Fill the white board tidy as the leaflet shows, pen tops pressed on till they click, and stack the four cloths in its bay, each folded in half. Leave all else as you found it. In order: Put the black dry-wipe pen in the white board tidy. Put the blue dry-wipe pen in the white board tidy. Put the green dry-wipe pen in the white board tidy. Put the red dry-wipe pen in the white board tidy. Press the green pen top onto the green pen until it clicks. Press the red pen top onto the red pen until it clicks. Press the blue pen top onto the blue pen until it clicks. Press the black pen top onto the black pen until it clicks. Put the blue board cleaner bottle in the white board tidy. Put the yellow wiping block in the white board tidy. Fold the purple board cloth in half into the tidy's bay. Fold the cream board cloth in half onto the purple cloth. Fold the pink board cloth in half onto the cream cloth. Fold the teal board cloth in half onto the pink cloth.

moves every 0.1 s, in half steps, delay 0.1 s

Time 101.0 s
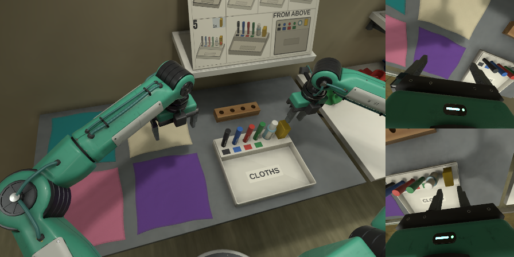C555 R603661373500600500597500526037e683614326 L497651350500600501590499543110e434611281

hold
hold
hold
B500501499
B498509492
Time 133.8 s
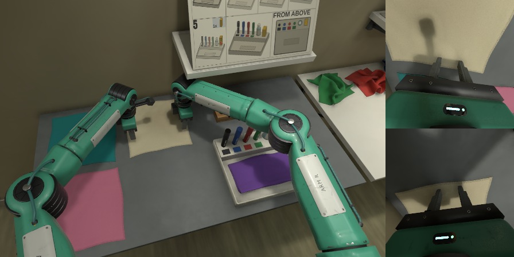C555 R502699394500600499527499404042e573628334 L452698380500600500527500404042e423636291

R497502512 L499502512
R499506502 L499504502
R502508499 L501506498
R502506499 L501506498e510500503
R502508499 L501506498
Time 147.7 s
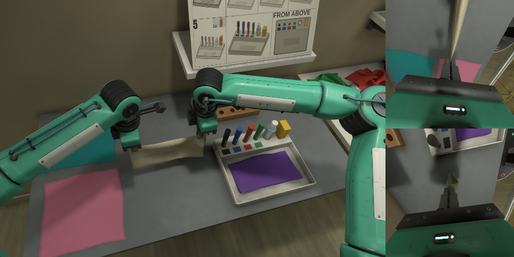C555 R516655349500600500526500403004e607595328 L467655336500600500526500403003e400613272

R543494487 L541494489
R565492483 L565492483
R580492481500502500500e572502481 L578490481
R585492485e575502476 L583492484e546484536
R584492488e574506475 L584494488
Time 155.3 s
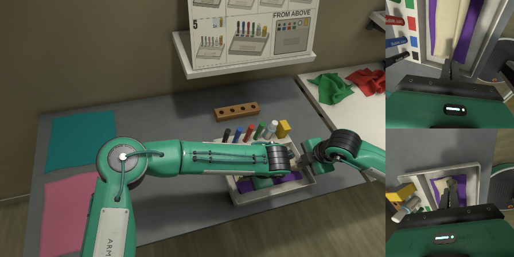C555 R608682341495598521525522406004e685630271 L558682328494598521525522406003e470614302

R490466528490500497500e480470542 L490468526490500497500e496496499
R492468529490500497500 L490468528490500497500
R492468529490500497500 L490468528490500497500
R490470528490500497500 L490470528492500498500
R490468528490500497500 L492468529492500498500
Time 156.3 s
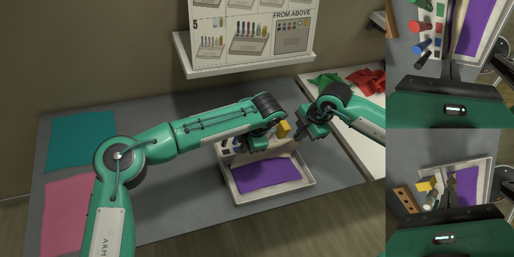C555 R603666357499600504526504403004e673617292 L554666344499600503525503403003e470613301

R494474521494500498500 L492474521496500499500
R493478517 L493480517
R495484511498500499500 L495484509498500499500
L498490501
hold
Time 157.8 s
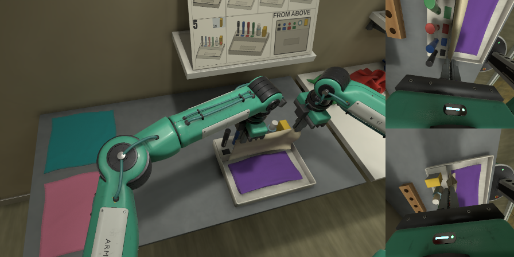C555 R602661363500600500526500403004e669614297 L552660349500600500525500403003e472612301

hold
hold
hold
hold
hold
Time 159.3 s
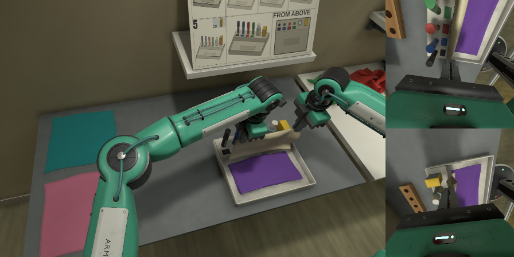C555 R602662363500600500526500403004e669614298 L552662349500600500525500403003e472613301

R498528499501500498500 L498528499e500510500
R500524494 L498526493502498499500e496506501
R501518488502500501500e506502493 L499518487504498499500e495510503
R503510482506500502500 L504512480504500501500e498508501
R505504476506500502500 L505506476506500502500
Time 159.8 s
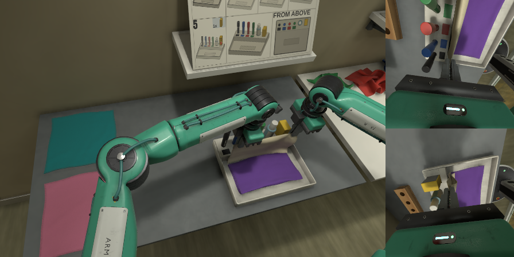C555 R602668362500600501526500403004e669616297 L552668349500600501526501404003e471615302

R505502474506500502500 L505502476506500502500
R505502476506500502500 L505502476506500502500
R505504476506500502500 L503504476506500502500
R505504476506500502500 L503506476506500502500
R505506476506500502500 L505506476506500502500
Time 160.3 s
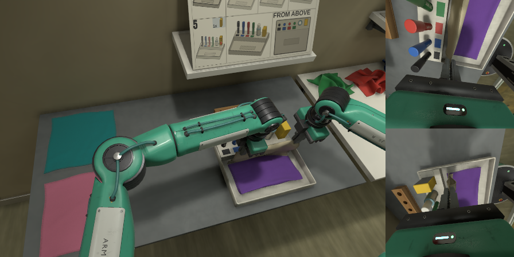C555 R604671356499600507526507404004e675619289 L554670342498600507526507404003e469614301

R505506476506500502500 L505506476506500502500
R503506482506500502500 L503506482506500502500
R501502488 L501504488
R500500492 L500500492
hold
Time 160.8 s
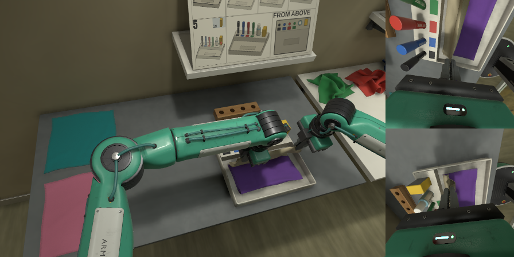C555 R605672351497599511526512404004e678622285 L555672338497599512526512404003e468613301

L499498498
hold
hold
R500496492502500499500 L499500496502500501500
R502496486 L500500492
R504496480504500501500 L501500490504502501500
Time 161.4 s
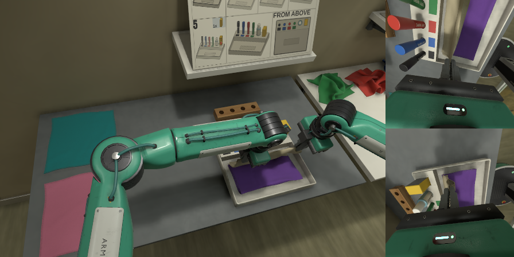C555 R606672350498599512526512404004e679622284 L556672337497599512526512404003e468613301

R505496476 L501502490
R505496474504500501500 L501504488504500501500
R505496474504500501500 L501504488
R504498478 L501502490502500501500
R502498486 L500500492
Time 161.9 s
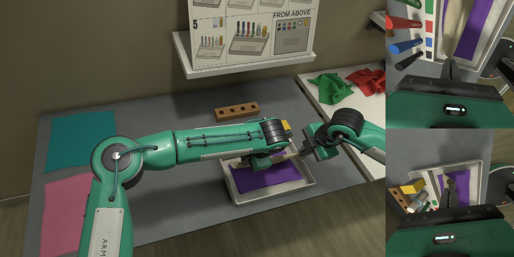C555 R607672344496599515526516405004e682625278 L556674335496599515525515405003e468613301

hold
R499496496
hold
R499498498502500501500
hold
hold
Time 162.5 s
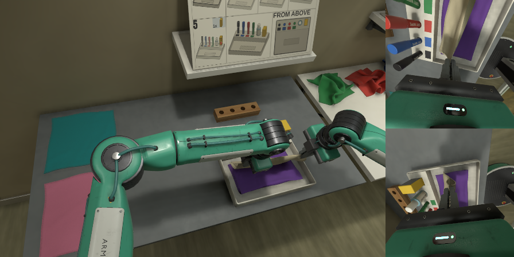C555 R607672343496599516525516405004e682625278 L556674335496599515525515405003e468613301

hold
hold
R500500494 L500502494e504496499
R501504490 L501506490
R502508484 L502508486502500501500
R503510482 L502510484
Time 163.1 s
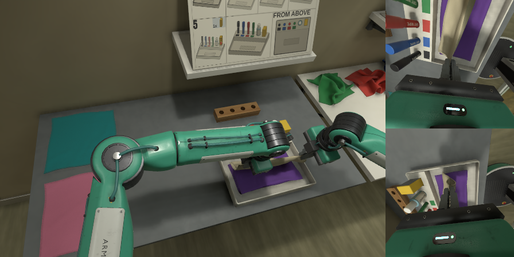C555 R608673342496599516525516405004e683627276 L557675333496599515525516405003e469613301

R503512482 L503512482
R503510482498500499500 L503512482
R502508486 L502508486
R501506490 L499504489
L498502493
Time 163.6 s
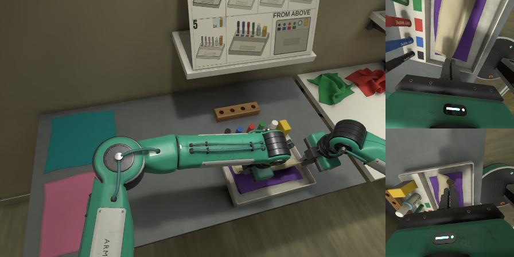C555 R608676338496599515525515405004e684628274 L558678330496599516525516405003e469614301

R499498496 L499500496
hold
hold
R500498492 L500500494
R502498484 L501502488
R505500476 L503504482
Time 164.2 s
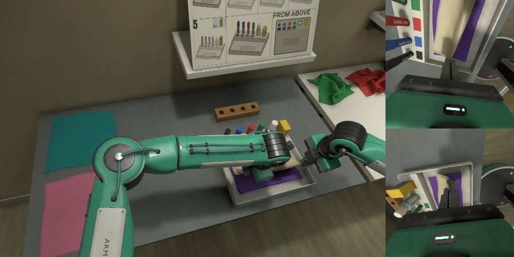C555 R609677337496599515525515404004e685629273 L558679329496599516525516405003e469614302

R506500473 L504504478
R506502471501500502500 L505506476
R506506471 L504510478
R505512474 L504514480
R504516478 L502516480
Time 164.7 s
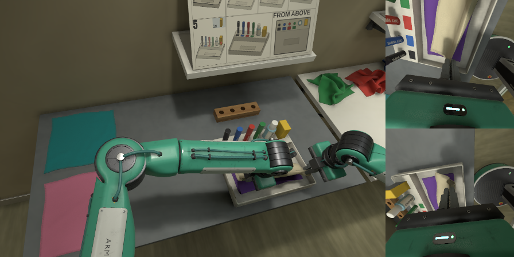C555 R611678330495599516525516405004e687633265 L559682323496599516525516405003e470615302

R503514482 L501514484498500499500
R502508486 L501508490
L500502494
L499500496
hold
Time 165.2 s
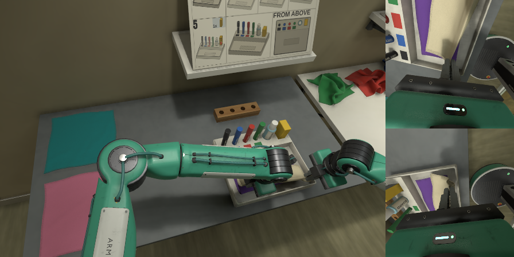C555 R611681327495599515525516405004e688634262 L560684321496599515525515405003e470617302

hold
R496490507499500498500 L497488503
R493482517497500497500 L495476511498500499500
R491472524494500498500 L492466521494500498500e497484497
R489466530492500498500 L491460524494500498500e495482496
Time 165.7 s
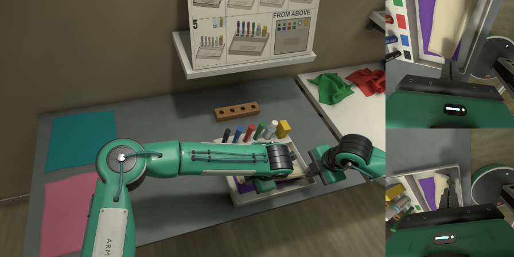C555 R610678330496599512526513404004e686631268 L559680323497599512525513404003e469615302

R488464534493498496500 L491456524494498498500
R490466537493498496500 L492460523492500498500
R489468538492500498500e477468545 L492462523492500498500
R487470538492502498500e474466547 L492464523492500498500
R487470540492500498500e472466546 L492466523492500498500
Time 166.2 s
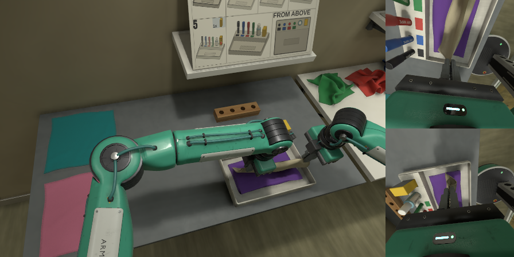C555 R608670340499600505526506404004e682625278 L558671330498600506526506404003e468613301

R487474538492500498500e473472542 L492470523492500498500
R492478529495500496500 L493476517494500498500
R493486519 L495482509497500497500
R496492507 L497490503
R498496499500500500500
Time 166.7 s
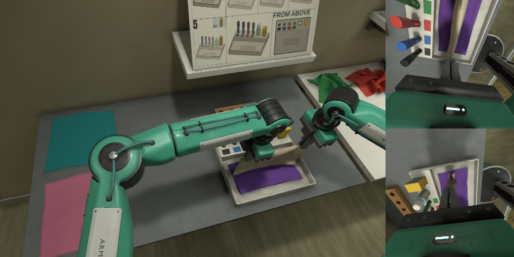C555 R606665349501600500526500404004e676618288 L556664335501600500526500403003e468612301

hold
hold
hold
hold
hold
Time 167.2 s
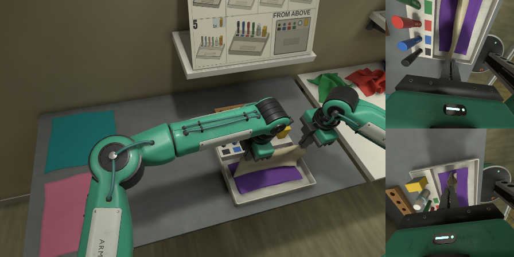C555 R606665349500600500526500404004e676618288 L556664335500600500526500403003e468612301

hold
hold
hold
hold
hold
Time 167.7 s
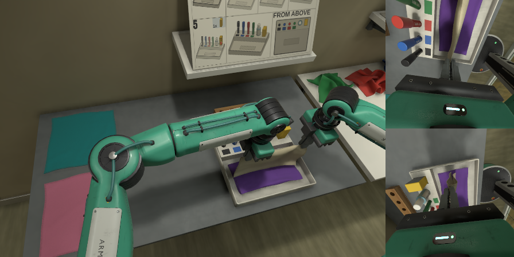C555 R606665349500600500526500404004e676618288 L556664335500600500526500403003e468612301

hold
hold
hold
hold
hold
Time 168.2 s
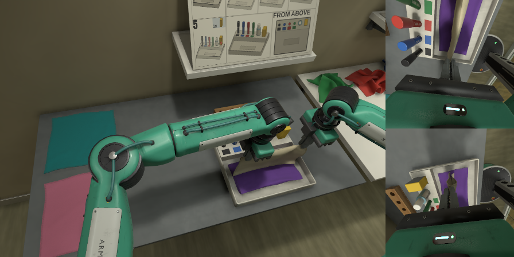C555 R606665349500600500526500404004e676618288 L556664335500600500526500403003e468612301

hold
hold
hold
hold
hold
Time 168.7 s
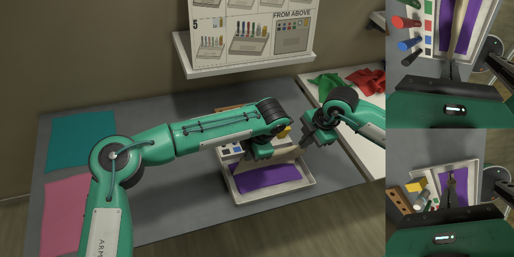C555 R606665349500600500526500404004e676618288 L556664335500600500526500403003e468612301

hold
R499496496 L499498496
R501496488 L501498488
R504498478 L504498478
R507498469 L507498467
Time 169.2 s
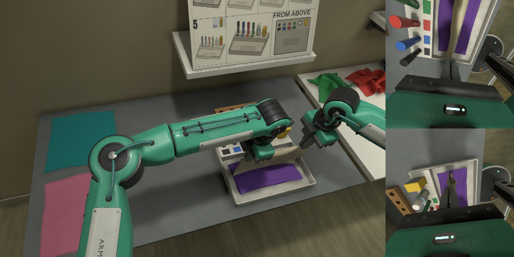C555 R606665347500600500526500404004e677619287 L557665333500600500526500403003e468612301

R509498461 L509498459499500502500
R510498457 L508498458
R510498457 L509500459
R510498459 L510500459e502494499
R510498459 L510500459
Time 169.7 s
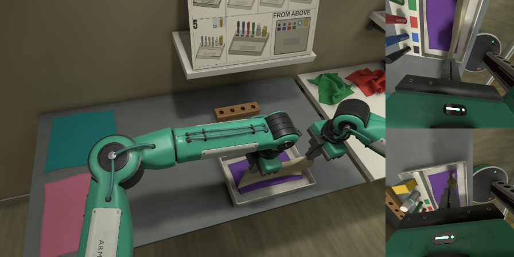C555 R609665337500600500526500404004e681622281 L559665324500600500526500403003e468611301

R508502465 L508502465
R505508474 L506508473
R500512492 L501512490
R496514505 L496514507
R494510515 L491512516
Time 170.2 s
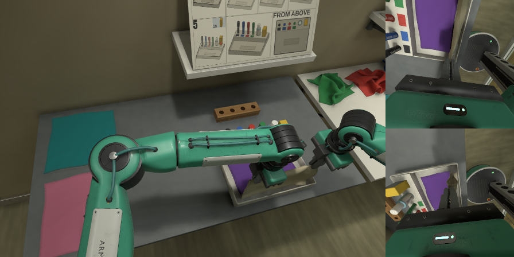C555 R610668332500600500526500404004e683626276 L561668318500600500526500403003e469612301

R493508519 L491510518
R492508521 L492508521
R494508521502500501500 L492508521502500501500
R493510523504500501500 L492510521504500501500
R492512523506500502500 L492512523506500502500
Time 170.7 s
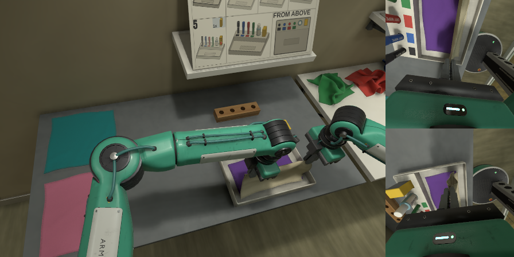C555 R609671337500600501526501404004e682624279 L559670324499600501526501403003e468614301

R492514521508500502500 L492514523508500502500
R493514519508500502500 L493516519506500502500
R494510515506500502500 L494512515506500502500
R495506509 L495508509e504496499
R497502503e496494505 Le504494499
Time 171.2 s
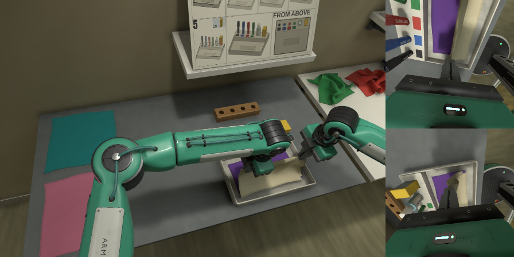C555 R607675343498600506526506404004e680624282 L557675330498600506526507404003e468614302

Re499496502
L499498498
hold
hold
R497504503504500501500 L497504503504500499500
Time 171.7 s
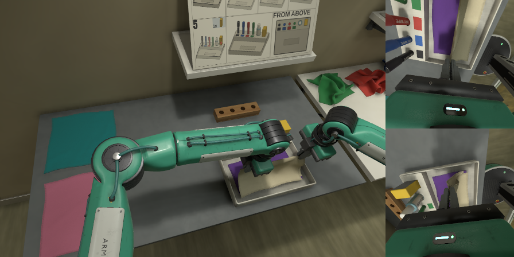C555 R607675344498600506526506404004e680624282 L557675330498600506526507404003e469614302

R495510509506502502500 L495510511506500500500
R493518517508502502500 L493518517506500502500
R493522523510500503500 L492522521508500502500
R494524521510500503500 L492524523510500501500
R492524521510500503500 L492526523510500501500
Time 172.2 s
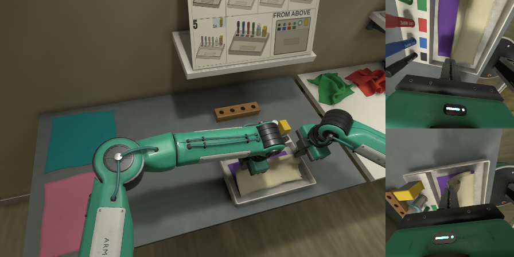C555 R606681349496599513525514404004e680625283 L556681336497599513526514404003e468616302

R492526521510500501500 L492526521510500503500
R492526521510500501500 L493526519510500503500
R493526519510500503500 L493526519510500503500
R493526517508500502500e496496507 L493526519508500502500
R494528515508500502500 L494528515508500502500
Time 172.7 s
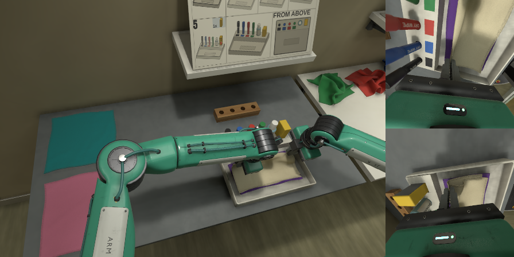C555 R604688354495598521525521406004e679626284 L554688341495598521525521406003e469619302

R494526515508500502500 L494528513508500502500
R497522510506500502500 L495522509506500502500
R499514504504500501500 L497516503
R498504499 L498506499502500499500
hold
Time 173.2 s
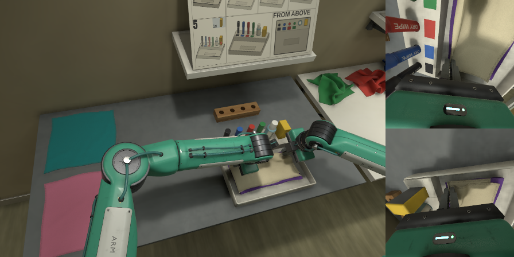C555 R603694358493597525525526407004e678626286 L554694344493597525525526407003e470622303

R499498498
hold
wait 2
R499496498500500500515 L498496499500500500515
R499494498 L498494499
R498494499 L499494498
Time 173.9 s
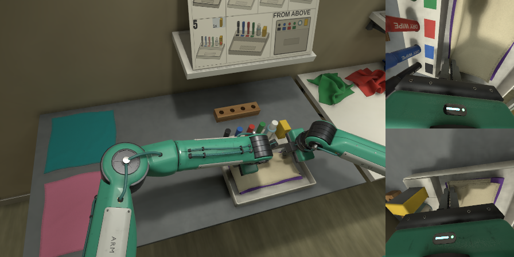C555 R603694358493597525525526407019e678626286 L553694345494597525525526407018e469622303

R499494498
hold
hold
hold
R498488499 L499488498e506490500
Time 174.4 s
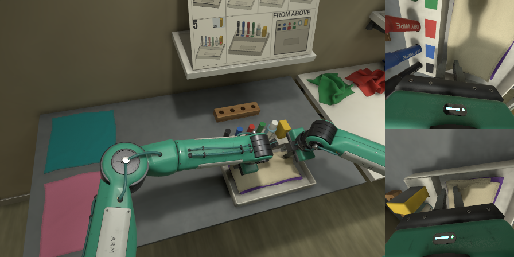C555 R603694358493597525525526407019e678626286 L553694344494597525525526407018e469622303

R499480498500500500503 L501478498499500502503
R499470496498500499503 L501470496498500501500
R500464494496500499505 L500466492496500499503
R502460486490500497500 L502460486490500497500
R504456480485500496506 L504456480485500496500
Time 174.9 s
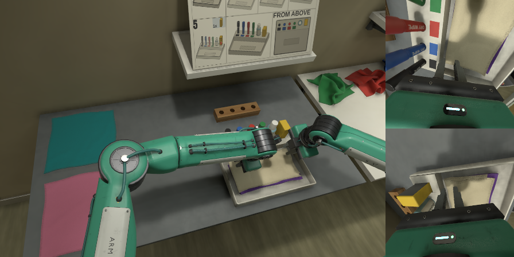C555 R603687357494597523525524406019e678625285 L554687343494597523525523406023e470618302

R503462482487500496500 L503462482487500496500
R502476486491500495500 L501474488490500497500
R500486492 L500488492
hold
hold
